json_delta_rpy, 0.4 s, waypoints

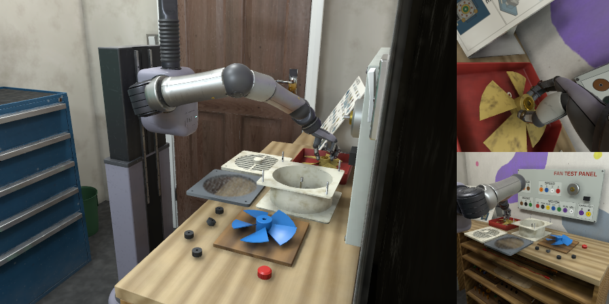R 551 167 48, 3 2 -100, 92 39 4, 31, tips 14 17 104, 20 60 105, 6 60 105, -9 36 47. Base. Camera 717 -1015 463, -39 86 -33, 91 41 0

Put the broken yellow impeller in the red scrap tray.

{"arm": {"position": {"x": 0.1, "y": 0.5, "z": -6.9}, "rotation": {"roll": 0.1, "pitch": -0.1, "yaw": 0.0}, "grip": 0.19, "thumb": {"thumb_x": 0.7, "thumb_y": 20.6, "thumb_z": -5.1}, "index": {"index_x": -1.0, "index_y": -10.5, "index_z": -2.0}, "middle": {"middle_x": -0.4, "middle_y": -9.2, "middle_z": -2.9}, "ring": {"ring_x": 0.0, "ring_y": 0.0, "ring_z": -0.1}}, "base": {"forward": 0.0, "left": 0.1, "turn_left": 0.0}}
